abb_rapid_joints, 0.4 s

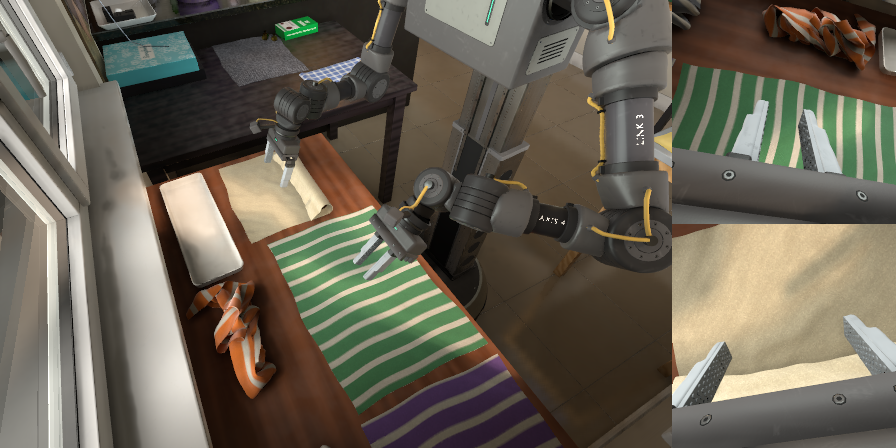R joints 8 5 -13 100 -9 -87 23, 518 -215 875, 35 -3 -94, -3 -100 2, 110. L joints 23 46 -48 120 -27 -66 85, 522 261 978, 71 -4 -71, -5 -100 0, 31. Torso joints 901. Camera 783 602 1606, -32 -57 -76, -86 51 -1
T_ROB_R: MoveAbsJ [7.7,5.3,-12.5,99.6,-8.6,-86.5,22.9], vmax, fine, tool0;
T_ROB_R: g_MoveTo 110.0;
T_ROB_L: MoveAbsJ [23.0,46.0,-48.4,119.8,-26.5,-66.4,85.0], vmax, fine, tool0;
T_ROB_L: g_MoveTo 31.2;
Set_torso [901.0];

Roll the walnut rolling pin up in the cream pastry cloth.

T_ROB_R: MoveAbsJ [-0.3,9.9,-17.3,110.8,-11.8,-89.1,20.2], vmax, fine, tool0;
T_ROB_L: MoveAbsJ [23.0,46.0,-48.3,119.7,-26.6,-66.3,85.0], vmax, fine, tool0;
T_ROB_L: g_MoveTo 30.7;
